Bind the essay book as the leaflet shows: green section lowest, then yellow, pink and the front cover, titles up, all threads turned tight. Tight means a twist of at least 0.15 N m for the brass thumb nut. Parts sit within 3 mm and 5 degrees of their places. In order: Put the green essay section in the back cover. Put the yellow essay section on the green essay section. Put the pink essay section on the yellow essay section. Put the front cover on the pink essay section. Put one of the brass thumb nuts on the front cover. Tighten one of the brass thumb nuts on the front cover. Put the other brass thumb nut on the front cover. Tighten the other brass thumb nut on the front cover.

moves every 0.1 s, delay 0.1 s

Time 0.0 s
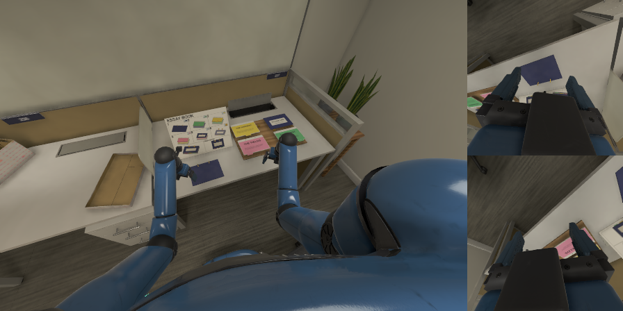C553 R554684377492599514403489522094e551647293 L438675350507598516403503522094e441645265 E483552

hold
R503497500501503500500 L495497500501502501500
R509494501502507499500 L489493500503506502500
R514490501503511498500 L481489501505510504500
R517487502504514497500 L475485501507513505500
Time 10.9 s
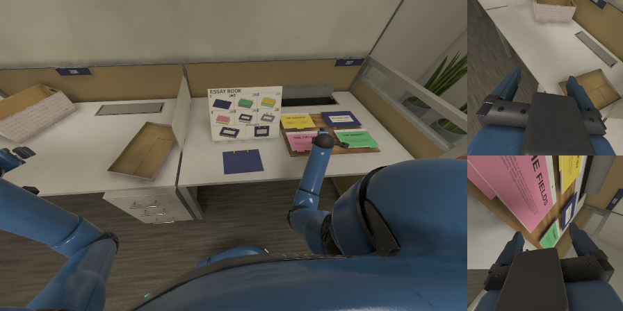C553 R619653398547559565502425566094e562647291 L339589311434553553562500578094e400633264 E483552

R527497508513513502500
R528497508513512501500
R528498506513512501500
R528499505513513502500
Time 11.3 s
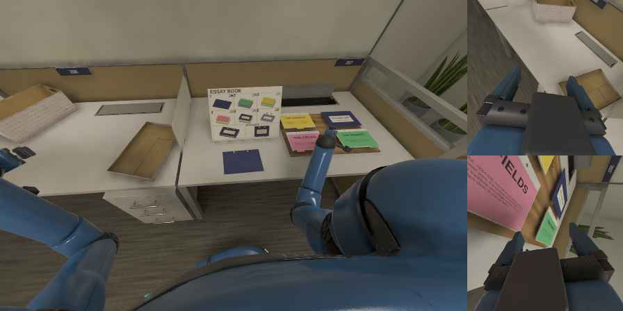C553 R632652402558548566516414549094e564645293 L339589311434553553562500578094e400633264 E483552

R527500506514513502500
R526501507514512501500
R525501508514512501500
R525502509514511501500
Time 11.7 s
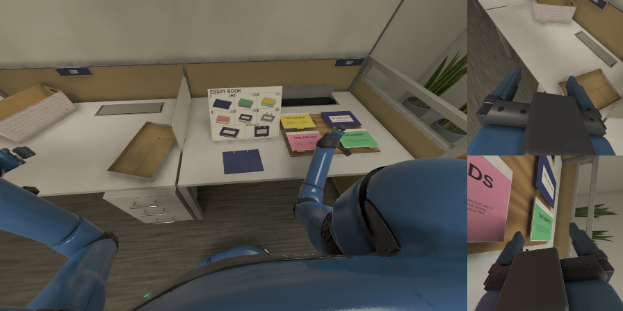C553 R644652405569536563526407525094e567643297 L339589311434553553562500578094e400633264 E483552

R523504511513508501500
R520506513512505501500
R516509512508503500500
R511510510504501500500
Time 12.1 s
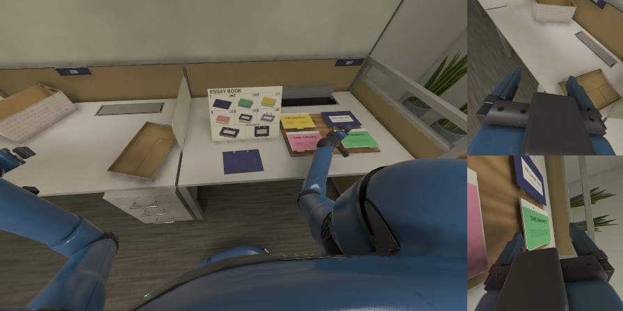C553 R653654410575525561529404504094e571639303 L339589311434553553562500578094e399633264 E483552

R506507506
R503503503
hold
hold
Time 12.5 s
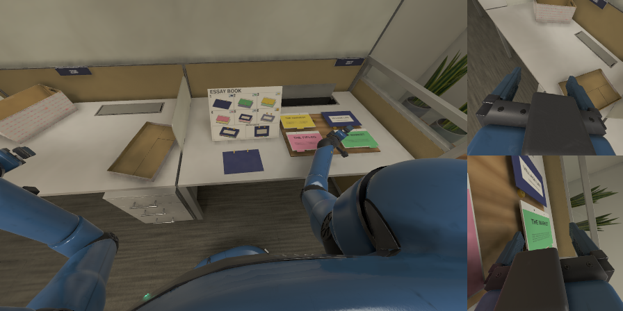C553 R656657413576524561529404502094e574636307 L339589311434553553562500578094e400633264 E483552

hold
R506505503
R512510508500500501500
R514510510
R514509510
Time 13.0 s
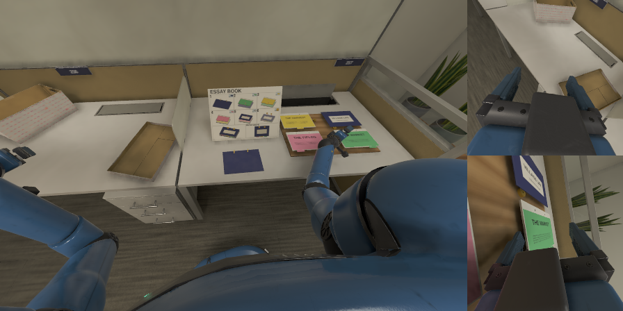C553 R659659415575525561529404502094e576633310 L339589311434553553562500578094e400633264 E483552

R513507509
R511504508499500500466
R506501505
R501497502500500500460
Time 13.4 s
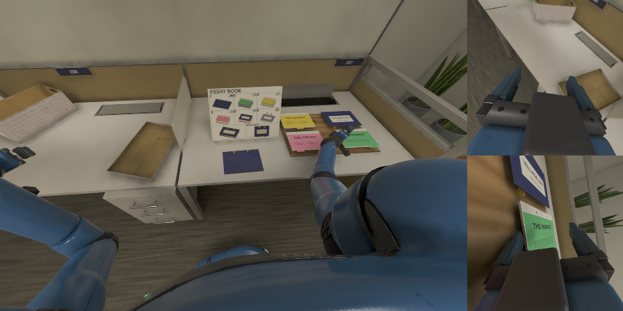C553 R664662419575525561529404503094e581625317 L339589311434553553562500578094e399633264 E483552

R499495500500500500460
R498493500500500500460
R499495500500500500460
R499498500500500500473
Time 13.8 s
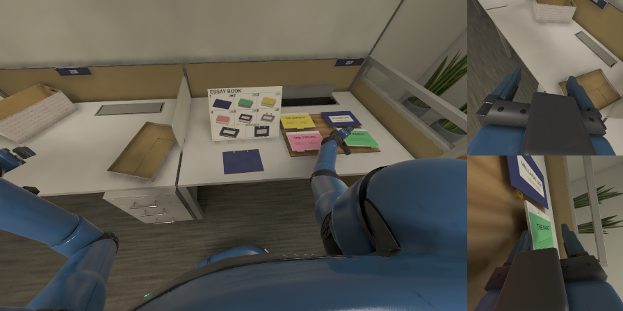C553 R664660419575525561529404503057e581625317 L339589311434553553562500578094e400633264 E483552

hold
R500500500500500500460
R500499500500500500470
hold
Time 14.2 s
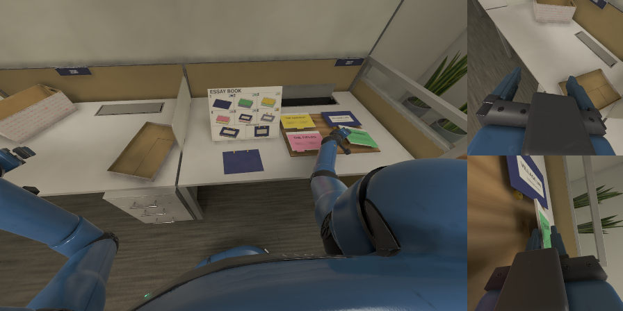C553 R664660419576525561530404503016e581625317 L339589311434553553562500578094e400633264 E483552

hold
hold
hold
R500490500
R495481500500501499500
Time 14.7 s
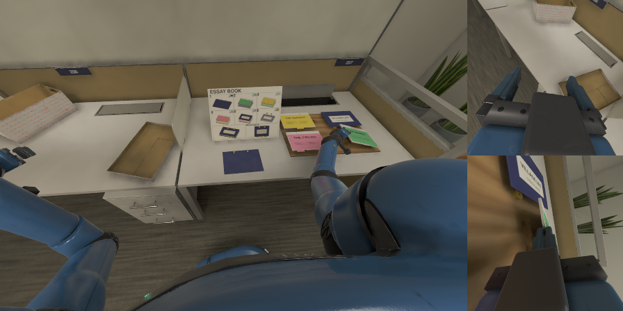C553 R664660419575525561530405503005e581625317 L339589311434553553562500578094e399633264 E483552

R478479500
R460484499500499497500
R451489496
R449493492501500497500 L499500500
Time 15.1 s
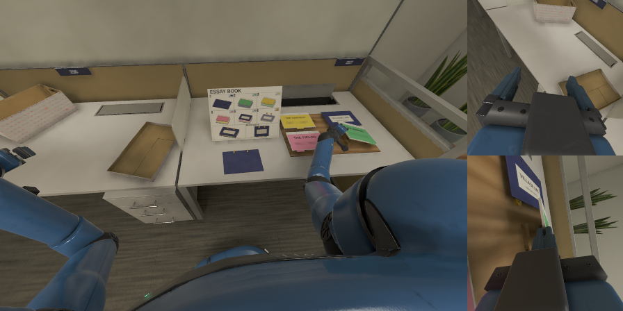C553 R654653419576525560529404503005e574631312 L339588311433553553562500578094e399633264 E483552

R448494489501500497500
R449494487
R449495487
R449496487500499498500
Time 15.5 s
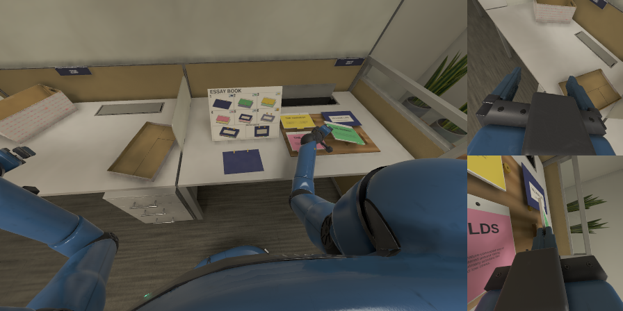C553 R632651414576523561526404503005e562641303 L339589312433553553562500578094e399633264 E483552

R449497487
R450498487499499499500
R449498488
R449499487499500499500
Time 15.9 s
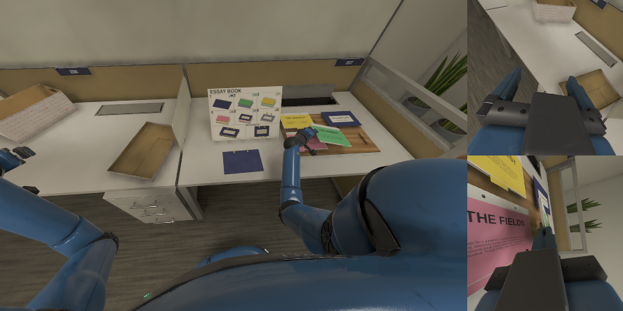C553 R609650408576523561525403505005e553646294 L339589312433553553562500578094e400633264 E483552

R449500487
R449500487500499498500
R449499487500499498500
R450499486
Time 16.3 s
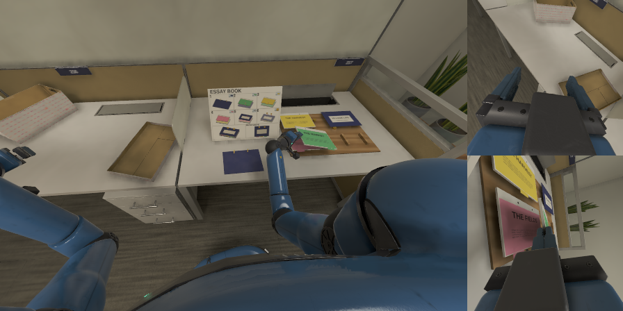C553 R586650402575523562525403506005e546649288 L339589312433553553562500578094e400633264 E483552

R450499485500500498500
R450500484
R449501484501500498500
R450501483502500498500
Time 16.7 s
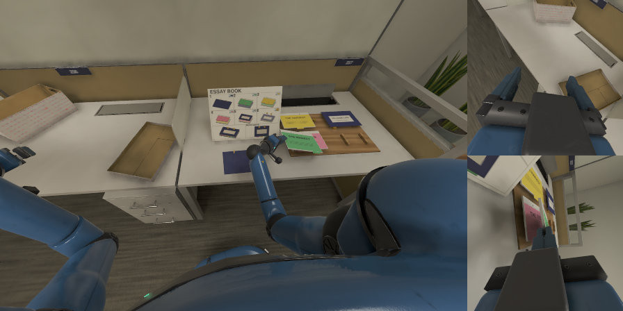C553 R564650396575523562523403507005e541650284 L339589312433553553562500578094e400633264 E483552

R450501483502500498500
R451502483502500498500
R450503483
R450504483501500498500
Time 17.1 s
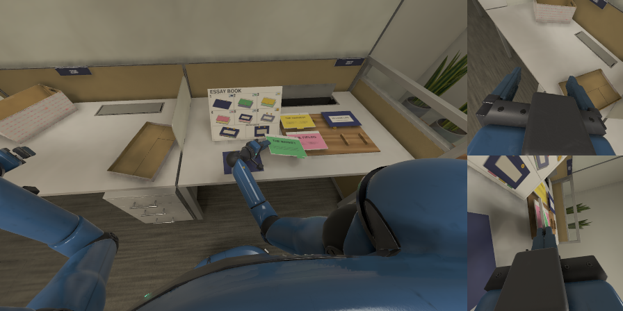C553 R542651388576520562521402505005e535650282 L339589312433553553562500578094e400633264 E483552

R450504484
R450504485501499498500
R449505485501499498500
R450504484502500498500
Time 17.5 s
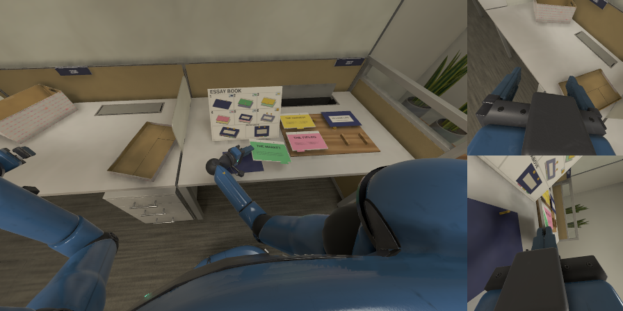C553 R519654380576518562520402505005e527648283 L339589312433553553562500578094e400633264 E483552

R450502482502500498500
R452503480502499497500
R458508479
R467513481502500498500
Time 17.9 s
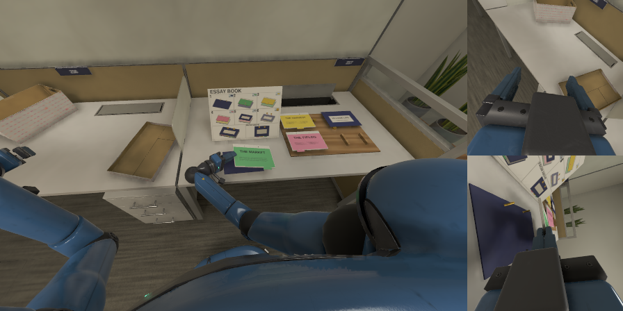C553 R498656372576515563517401503005e516643285 L339589312433553553562500578094e400633264 E483552

R481517489
R494518497
R500512500
R501505500
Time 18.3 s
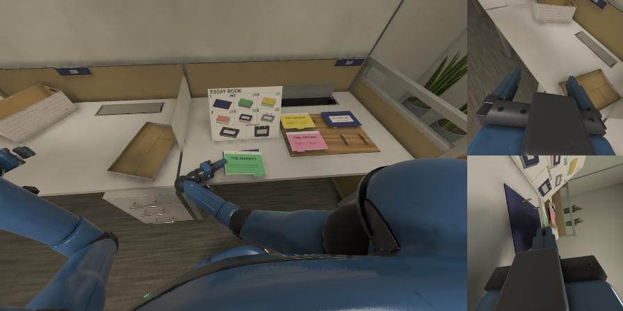C553 R489663366577513563515401502005e509640286 L339589312434553553562500578094e400633264 E483552

hold
hold
R500499500
R500499500500500499500
R500499502
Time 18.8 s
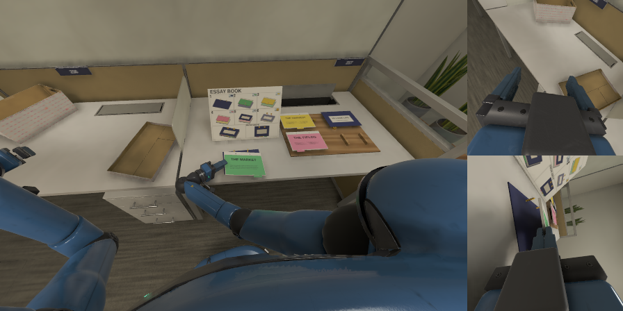C553 R489665366576513563516401502005e509640286 L339589312434553553562500578094e400633264 E483552

R499499510501499498500
R497500519
R496500522500499498500
R497500520
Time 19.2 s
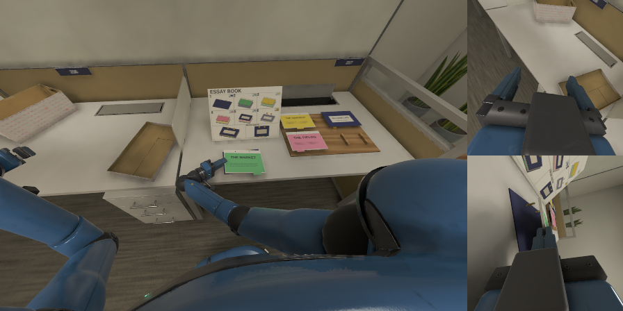C553 R488665371576511564514401501005e506638289 L339589312434553553562500578094e399633264 E483552

R498499512
R500499505
R500500501
R500502500
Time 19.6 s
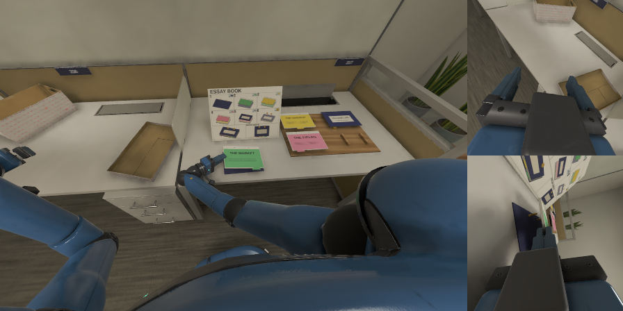C553 R487665377576511564513401502005e503634293 L339589312434553553562500578094e400633264 E483552

R500503500
R500503500
R500504499
R500505499
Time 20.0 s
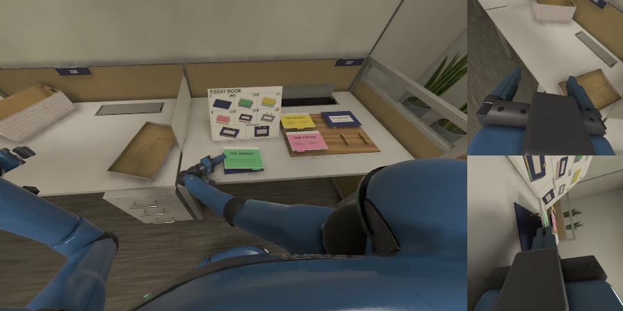C553 R487666377576511564513401502005e503634294 L339589312434553553562500578094e400633264 E483552

R500505500
R500503500
R500501500
hold
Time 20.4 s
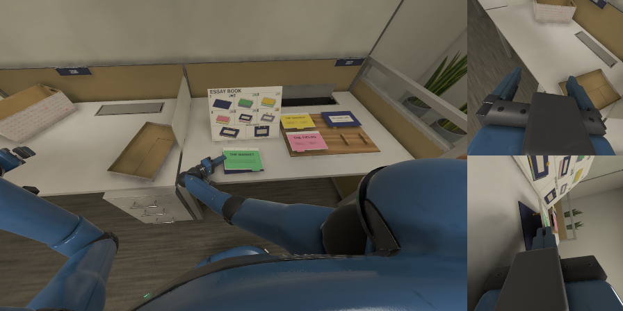C553 R487668377576511564513401502005e502633294 L339589312434553553562500578094e400633264 E483552

hold
hold
R501500499501499500539
R501500499501499501500
R501500499500500506500
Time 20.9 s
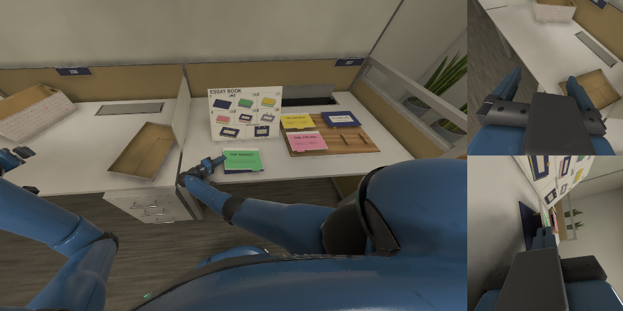C553 R487669377575511565514401501005e502633294 L339589312434553553562500578094e400633264 E483552

R502500500499500511500
R503502500498500515500
R503502500498500517500
R502501500498500518500
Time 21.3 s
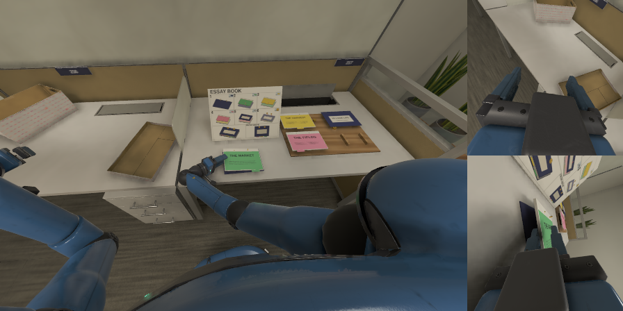C553 R488669377573521565525403502025e507637291 L339589312434553553562500578094e400633264 E483552

R501501500499500517500
R499501500499500516500
R497501500498500515500
R494501499499500511500
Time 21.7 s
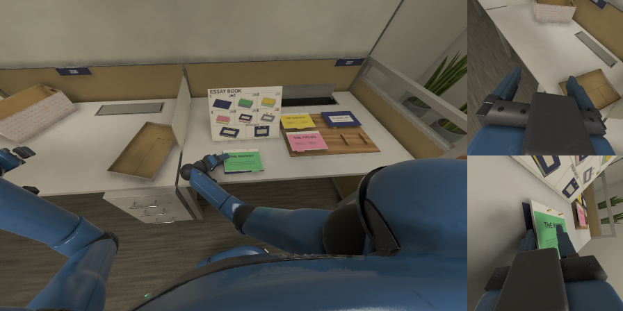C553 R488670377564544564553415505044e512641289 L339589312434553553562500578094e400633264 E483552

R492500499500500506500
R490500499500500503500
R489500499
R493500499
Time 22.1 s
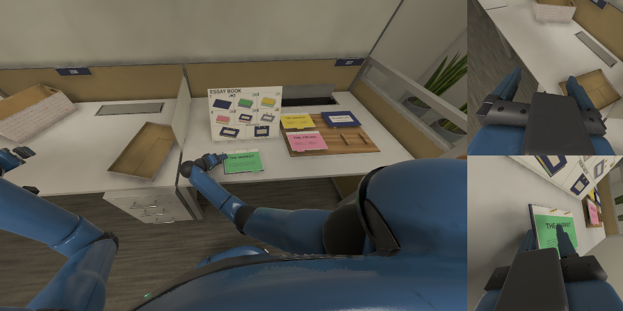C553 R484670377558552563562422506044e512641289 L339589312434553553562500578094e400633264 E483552

hold
hold
R501486500499501501500
R503474501498501502500
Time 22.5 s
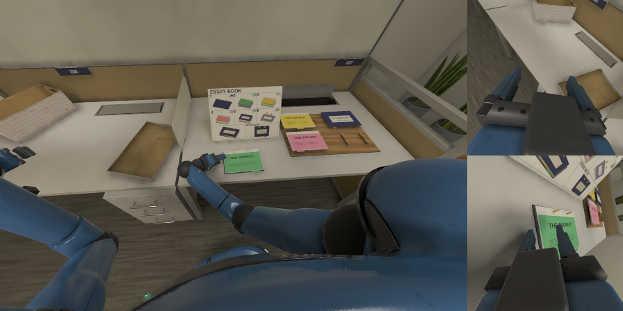C553 R483670376558552563562422506044e511640289 L339589312434553553562500578094e400633264 E483552

R510476503495500507500
R518485504493501513500
R521491504492500516500
R521494504493499516500
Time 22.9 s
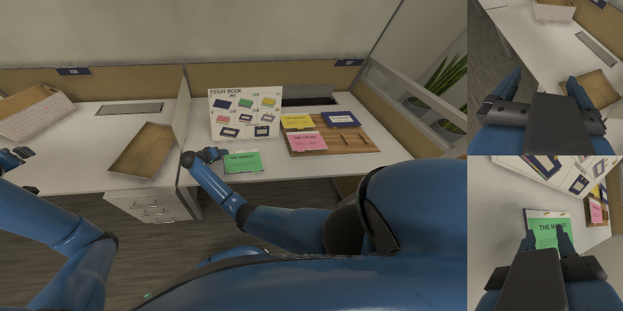C553 R487661378552562558571430511044e514641290 L339589312434553553562500578094e400633264 E483552

R520495504494499516500
R519496503493499517500
R519496503493499517500
R519494503494499517500
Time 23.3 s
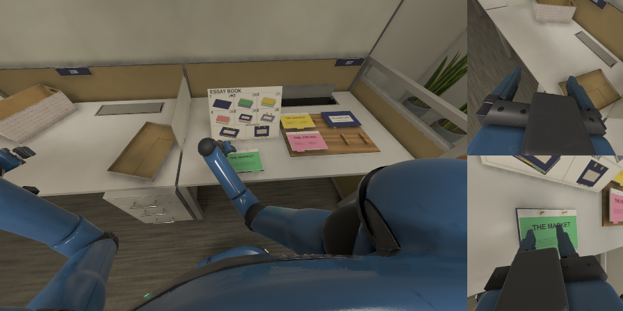C553 R496659379533580551586452519044e522644292 L339589312434553553562500578094e400633264 E483552

R518492502494498517500
R518491502494498517500
R518490501495498517500
R518489500496497516500
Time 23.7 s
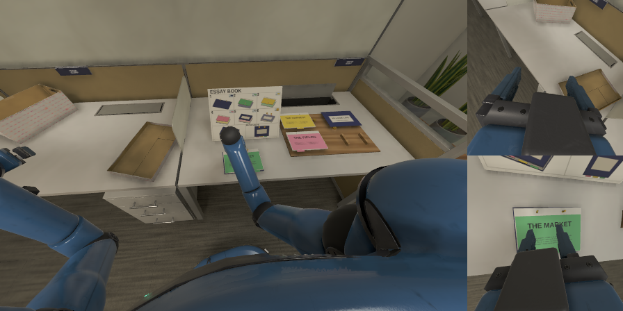C553 R504656380509590544594478525044e530645294 L339589312434553553562500578094e400633264 E483552

R514489500497497513500
R510490499498498509500
R506494499
R502498500500500501500
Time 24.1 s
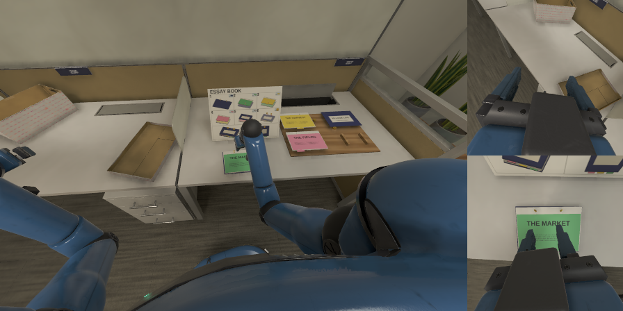C553 R510651380489591539596499529044e536645296 L339589312434553553562500578094e399633264 E483552

hold
hold
hold
B502499498
B505497495
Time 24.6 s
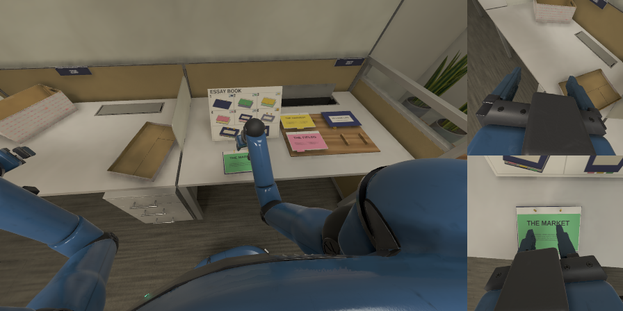C553 R510651380488591539596500529044e536645296 L339589312434553553562500578094e400633264 E483552

B509495491
B513494487
B516492484
R500501501 B519489481
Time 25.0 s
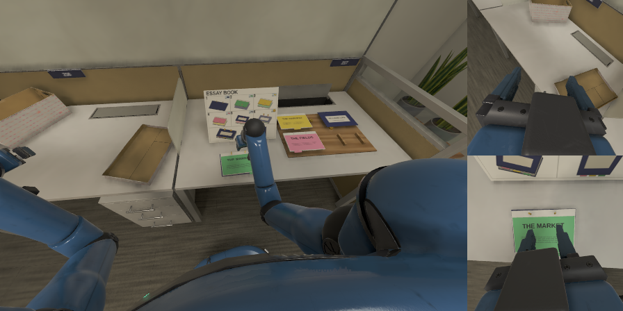C552 R510651381488591539596500529044e536645297 L339589312434553553562500578094e400633264 E483552

B522487477
B525486474
B527485471
B530484469
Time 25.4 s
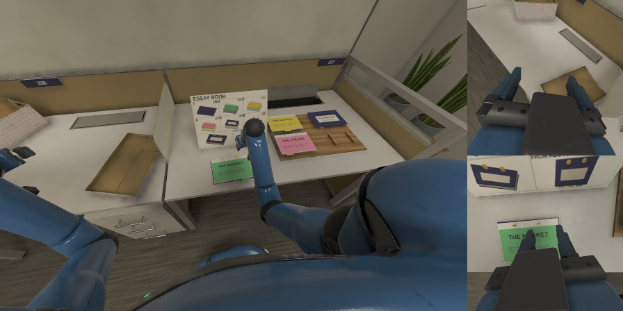C552 R510651380488591539596500529044e536645297 L339589312434553553562500578094e400633264 E483552

B532482467
B534481465
B535480463
B536480462
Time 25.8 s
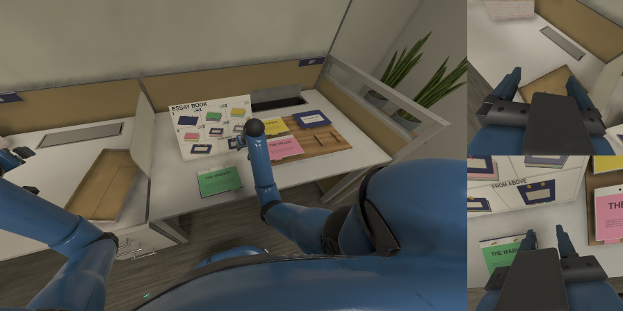C553 R511651380488591539596500529044e537645296 L339589312434553553562500578094e400633264 E483552

B536479462
B537479461
B537479461
B537479462
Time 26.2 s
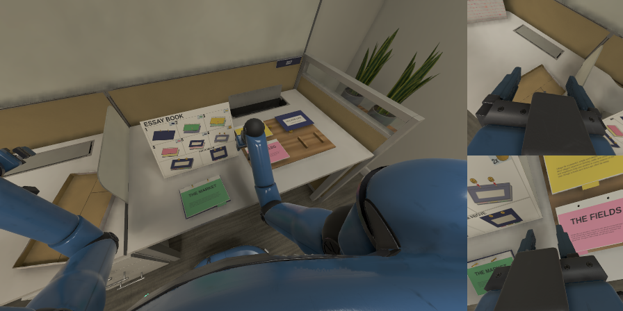C553 R510651380488591539596500529044e537645296 L339589312434553553562500578094e400633264 E483552

B536479462
B535480463
B534481465
B532482467
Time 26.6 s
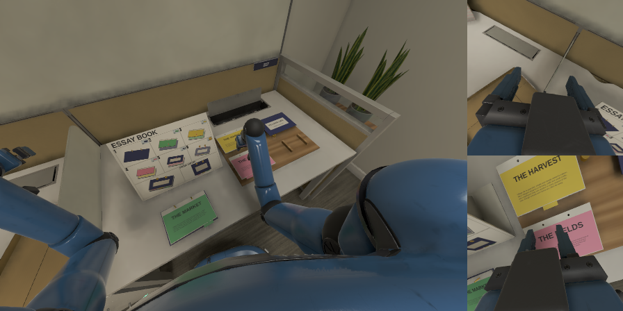C553 R510651380488591539596500529044e536645296 L339589311434553552562500578094e400633263 E483552

B530483468
B528485471
B525486474
B522487476
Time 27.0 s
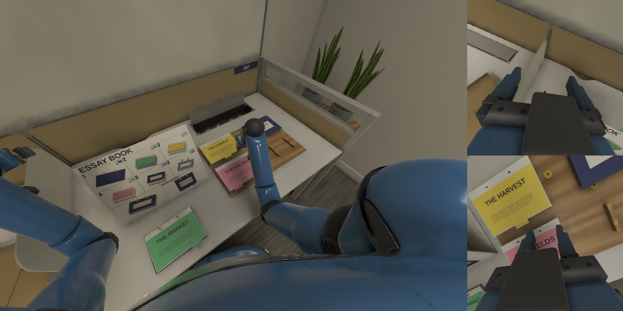C553 R510651380488591539596500529044e536645296 L339589311433553552562500578094e399633264 E483552

B519489479
B516492483
B513493487
B510495491
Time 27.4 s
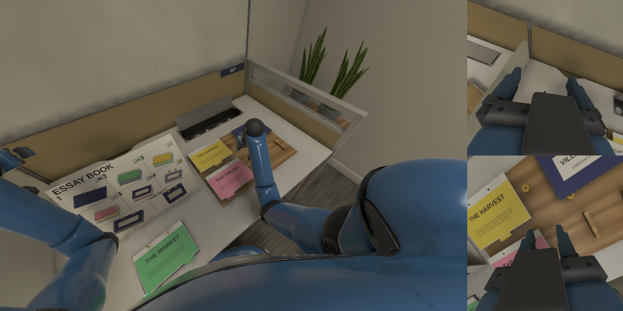C553 R510651380488591539596500529044e537645296 L339589311433553552562500578094e400633265 E483552

B506497494
hold
hold
hold
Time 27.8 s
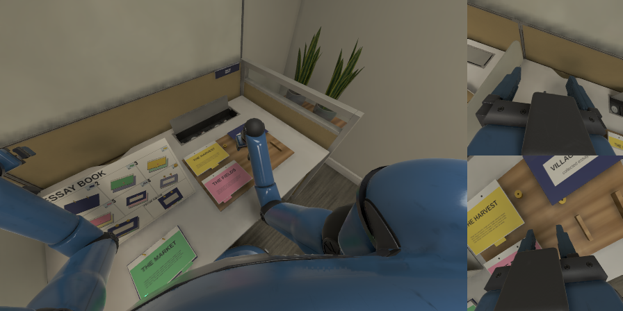C553 R510651380488591539596500529044e536645296 L339589311433553552562500578094e399633263 E483552

hold
hold
hold
E508502
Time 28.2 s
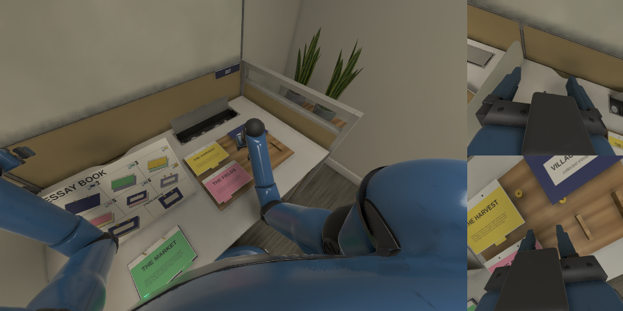C553 R510651380488591539596500529044e536645296 L339589312434553553562500578094e400633264 E483552

E530508
E563516
E595524
E618530
